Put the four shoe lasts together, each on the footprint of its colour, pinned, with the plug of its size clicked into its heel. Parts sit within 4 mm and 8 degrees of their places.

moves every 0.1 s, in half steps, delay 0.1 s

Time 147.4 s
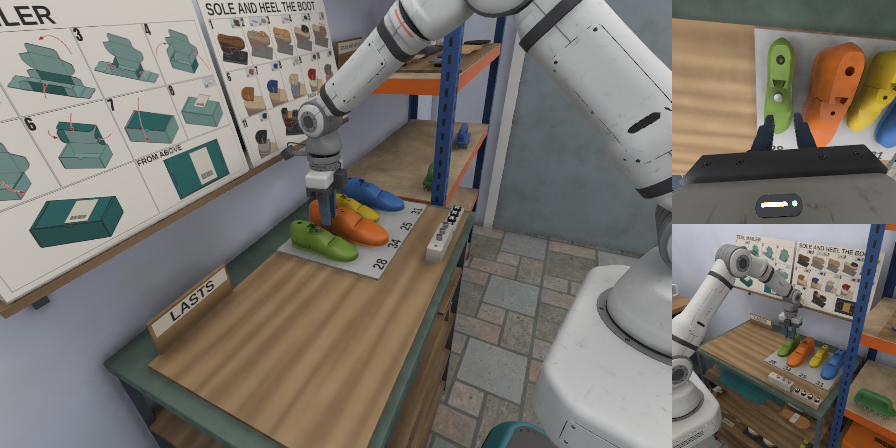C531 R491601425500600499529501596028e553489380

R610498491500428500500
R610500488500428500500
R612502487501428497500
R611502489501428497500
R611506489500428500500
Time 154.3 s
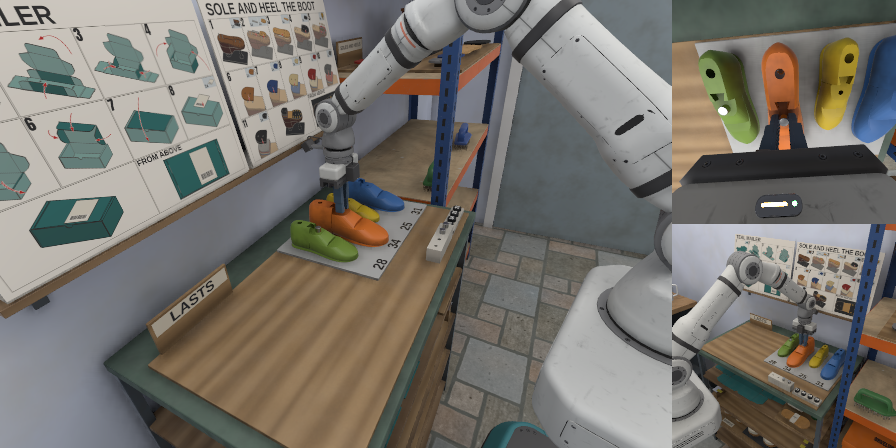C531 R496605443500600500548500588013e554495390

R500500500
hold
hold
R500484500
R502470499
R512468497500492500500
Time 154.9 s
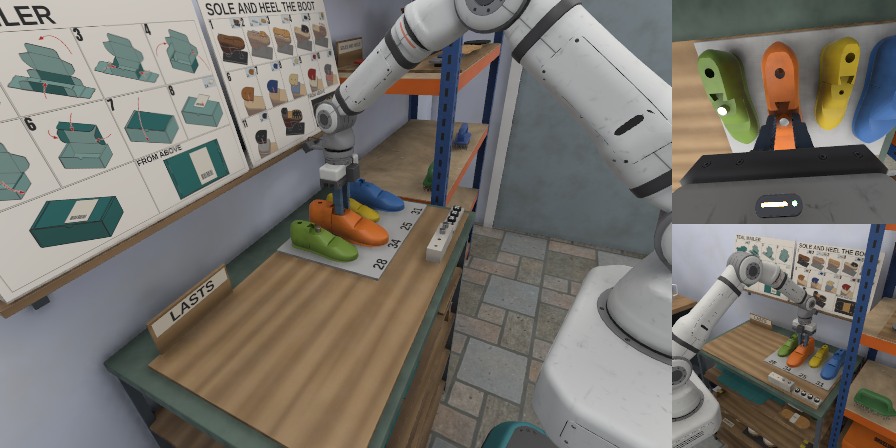C531 R496604443500600500548500588023e554495390

R529476493500478500505
R556484483498456501500
R580490475500438500500
R596496471500426500500
R602500469499422498500
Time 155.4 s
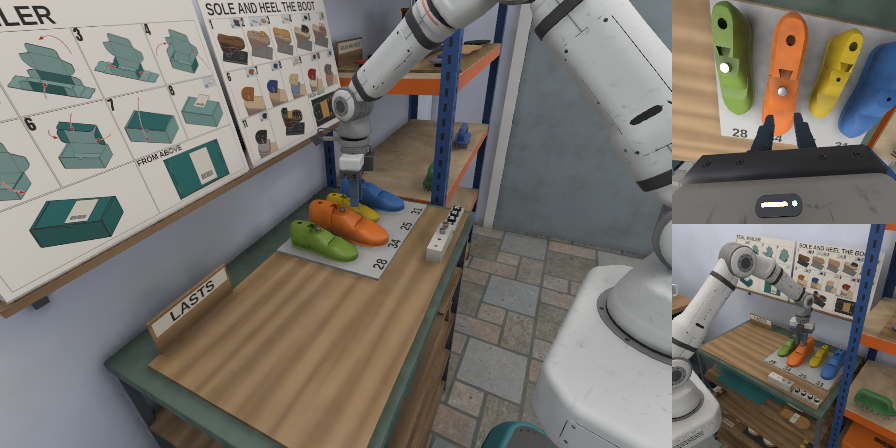C531 R507598439500600500520500598028e562486386

R604504468499420498500
R604504468500420500500
R602508469500420500500
R602514469500420500500
R596524471501424497500
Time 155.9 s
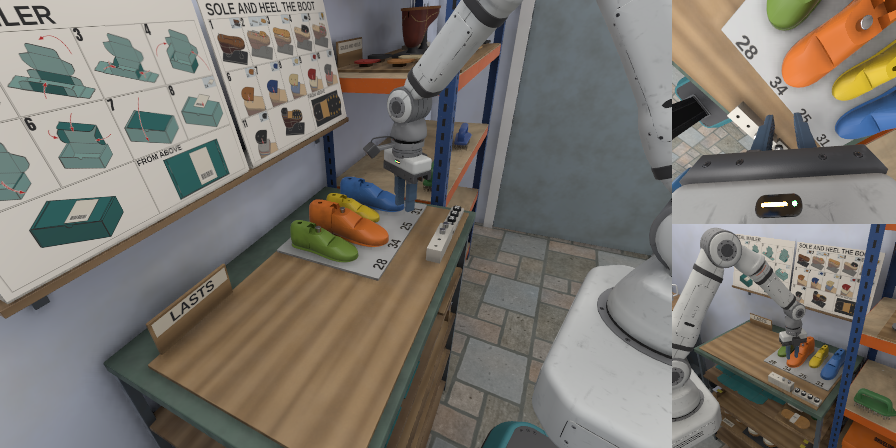C531 R535599431500600499448500585028e577475380

R584530474501432497500
R555534482500454500500
R528532491500478500500
R511520498499492498500
hold
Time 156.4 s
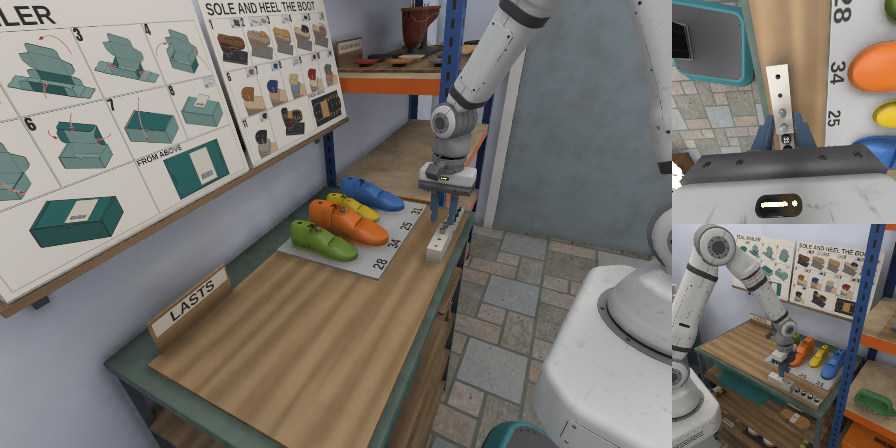C531 R554608425500600499413500549028e584473380

hold
hold
R500512500
R500524500
R500526500
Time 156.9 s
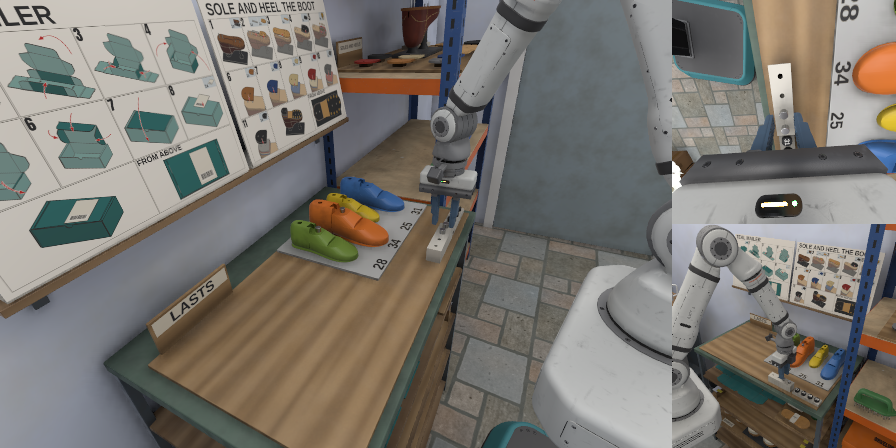C531 R554609425500600499413501549028e583474381

R500520500
R500512500
R500504500
hold
R500498500500500500472
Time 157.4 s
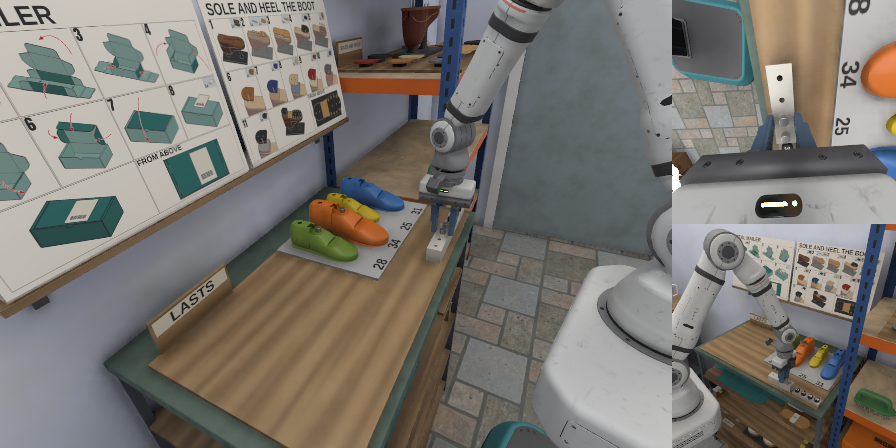C531 R554613425500600499413501549028e581476384

hold
R500500500
hold
hold
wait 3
R500484500
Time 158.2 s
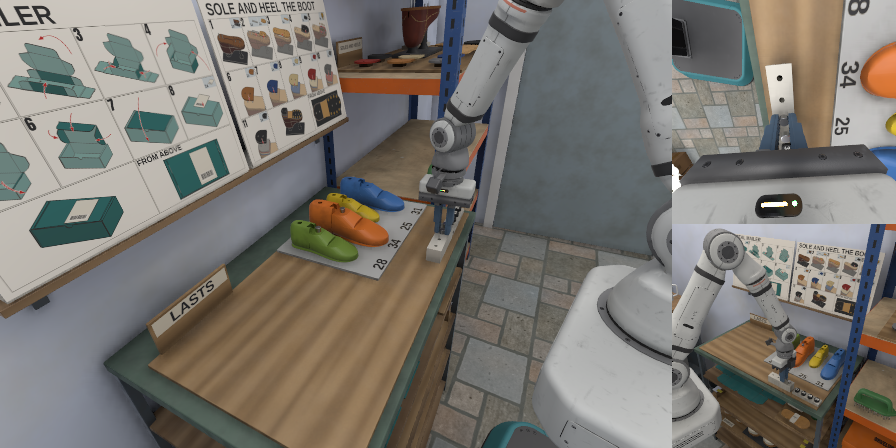C531 R554613425500600499413501549013e581476384

R500464500
R500446500
R498438501
R485448510500512500500
R466464525500528500500
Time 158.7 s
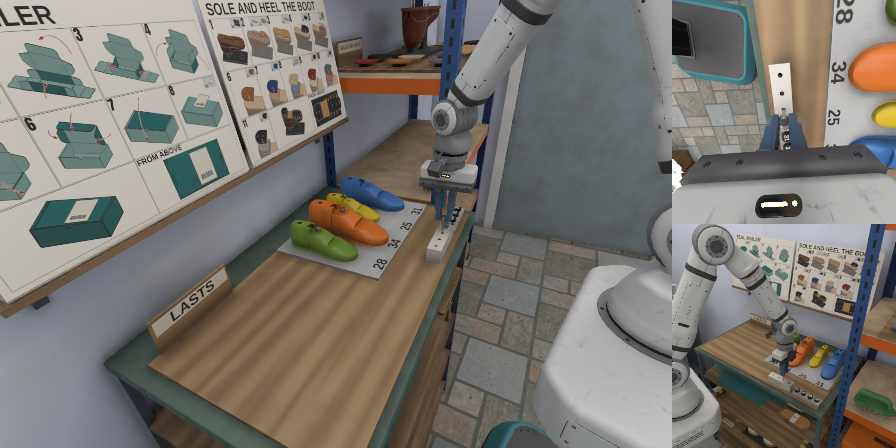C531 R554603425500600499413501549013e585471377

R443480544500548500500
R423488557500564500500
R411492565500572500500
R409496569501576502500
R409498569501576502500
